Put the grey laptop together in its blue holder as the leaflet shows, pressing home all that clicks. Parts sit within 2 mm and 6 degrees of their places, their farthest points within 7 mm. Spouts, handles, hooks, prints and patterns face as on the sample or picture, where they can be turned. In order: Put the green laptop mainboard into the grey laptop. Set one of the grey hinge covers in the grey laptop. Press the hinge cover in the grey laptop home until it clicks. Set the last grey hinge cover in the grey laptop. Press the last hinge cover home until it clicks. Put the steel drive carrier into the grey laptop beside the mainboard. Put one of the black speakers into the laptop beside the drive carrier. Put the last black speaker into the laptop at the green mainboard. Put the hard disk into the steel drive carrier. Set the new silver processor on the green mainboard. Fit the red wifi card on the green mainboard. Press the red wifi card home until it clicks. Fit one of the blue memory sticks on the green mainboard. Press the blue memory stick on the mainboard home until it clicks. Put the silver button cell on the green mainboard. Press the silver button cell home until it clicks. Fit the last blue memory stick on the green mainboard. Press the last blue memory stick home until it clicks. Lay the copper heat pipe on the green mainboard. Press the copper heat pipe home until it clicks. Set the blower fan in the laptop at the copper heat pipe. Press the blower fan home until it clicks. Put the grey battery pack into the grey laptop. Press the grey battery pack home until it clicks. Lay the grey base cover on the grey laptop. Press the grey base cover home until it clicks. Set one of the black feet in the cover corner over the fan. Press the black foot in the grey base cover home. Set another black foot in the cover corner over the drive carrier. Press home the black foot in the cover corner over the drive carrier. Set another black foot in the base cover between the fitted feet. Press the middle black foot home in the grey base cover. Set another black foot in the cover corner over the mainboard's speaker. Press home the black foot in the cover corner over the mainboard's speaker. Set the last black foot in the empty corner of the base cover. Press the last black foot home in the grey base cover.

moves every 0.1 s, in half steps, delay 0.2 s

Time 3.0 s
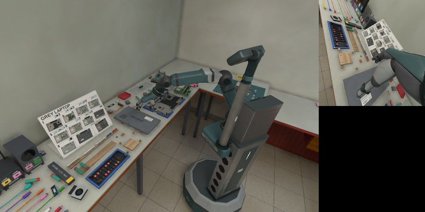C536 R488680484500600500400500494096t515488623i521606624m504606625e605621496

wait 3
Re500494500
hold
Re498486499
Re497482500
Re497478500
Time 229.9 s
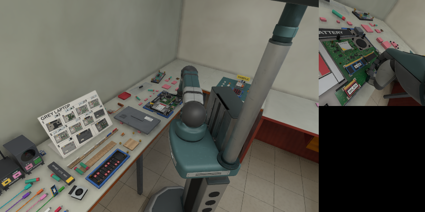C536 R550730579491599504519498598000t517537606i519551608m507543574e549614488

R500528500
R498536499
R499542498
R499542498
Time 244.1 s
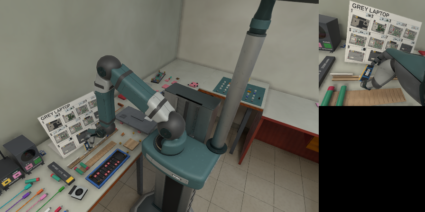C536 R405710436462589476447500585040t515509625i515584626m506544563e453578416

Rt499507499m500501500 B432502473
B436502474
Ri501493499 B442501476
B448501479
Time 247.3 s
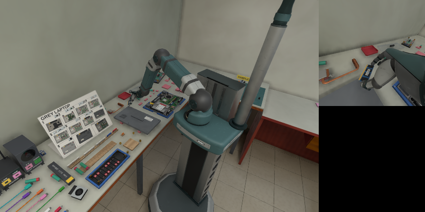C536 R450714558449586497494500600040t516509624i515584625m506545563e508593495

R502530578501510502500
R502548565501508502500
R501558539
R502556513
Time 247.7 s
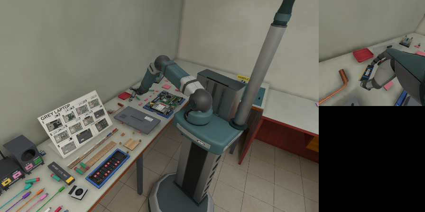C536 R449719576448585500502501600040t516509624i515584625m506545563e510605501

R504542502
R503528500
R503520500
R502516499t499507500
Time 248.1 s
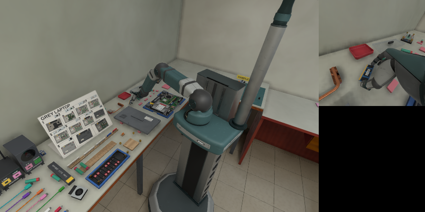C536 R449729579447585501503500600040t516509624i515584625m506545563e510617503

R500508500
hold
hold
Rt500506500i500495500
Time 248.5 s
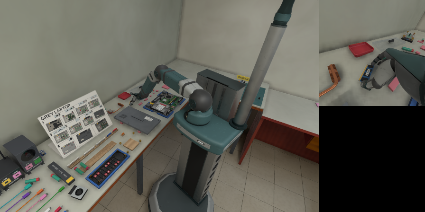C536 R449732579447585502503500600040t515509624i515583625m506545563e510621503

Rt500502500i500498500
Rt500499500i500501500
Rt500497500i500503500
Rt500495500i500505500
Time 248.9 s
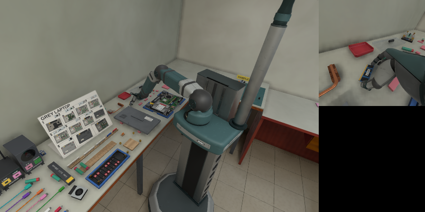C536 R449732579447585501503500600041t515508624i515584625m506545563e510621503

Rt500494500i500506500m500499505
Rt500497500m500500506
Ri500502500m500500506
Rm500500506
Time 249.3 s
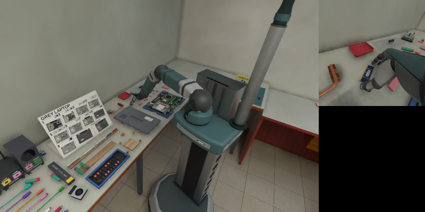C536 R449732579447585501503500600049t514503624i515590625m506545565e510621503

Rm500499505
Rt501500500m500499504
hold
hold
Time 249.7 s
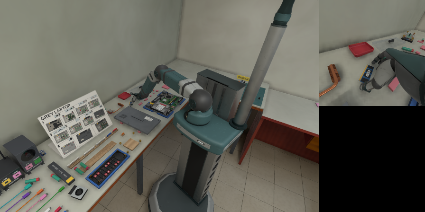C536 R449732579447585501503500600050t514503624i515591625m506544573e510621503

R500492500t500498500i500502500
R500482500
R500468500
R500456500
R500440500
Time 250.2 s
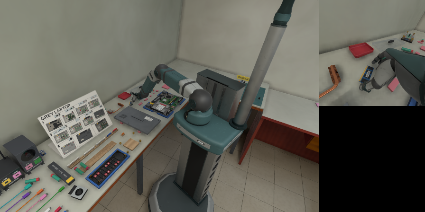C536 R449730579447585501503500600051t515502624i515592625m506544574e510619503

R500430500
R500438500
R499458498
R499478498
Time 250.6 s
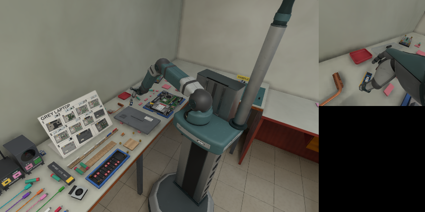C536 R450719579447585502503500600052t515501624i515593625m506544574e511608502

hold
hold
hold
Rt500499500i500501500
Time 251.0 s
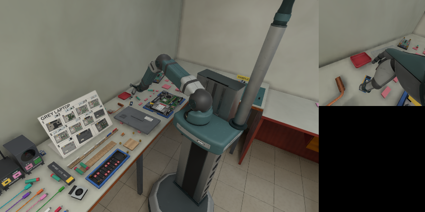C536 R450713579447585501503500600052t515501624i515593625m506544574e511603501

Rt500496500i500504500
Rt500492500i500508500
Rt500489499i500511499
Rt500491498
hold
Ri500502499
hold
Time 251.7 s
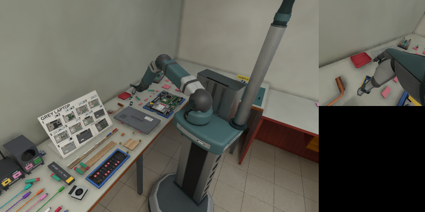C536 R449713579447585501503500600068t515490624i515603624m506544574e511603501

Rt500499500
B499500501
B492500504
B480500509
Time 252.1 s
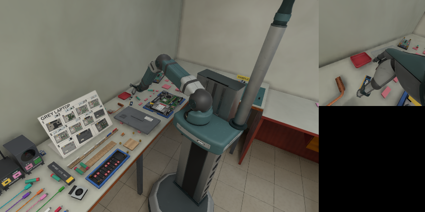C536 R449713579447585501503500600069t515488623i515601625m506544574e511603501

B467500515
B456499520
B447499524
R499500498 B441499526
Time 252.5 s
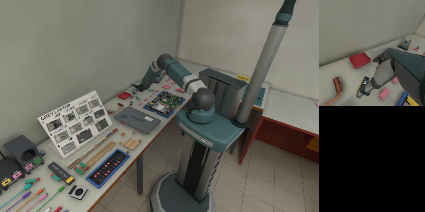C536 R452713581447585500501500600070t515488623i515601625m506544574e515603505

B437498527
B434498530
B434498528
B438499525
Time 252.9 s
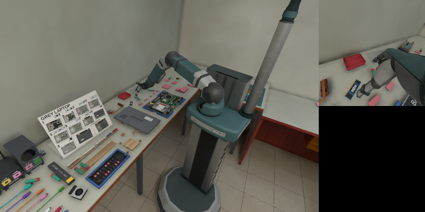C536 R459713589447585496493500600070t515488623i515601625m506544574e528603518

B444499524
B453499521
B462499517
R500500500 B474499511
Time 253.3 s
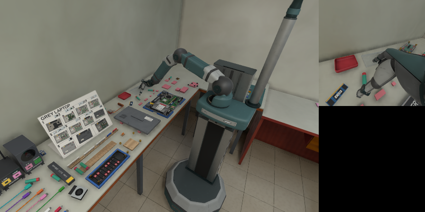C536 R466713600448585492486500599070t515488623i515601625m506544574e540603534

B487500505
hold
hold
hold
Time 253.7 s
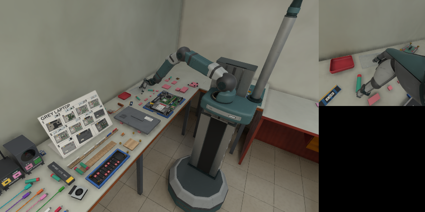C536 R469713604448585490482500598070t515488623i515601625m506544574e546603541

hold
hold
hold
hold
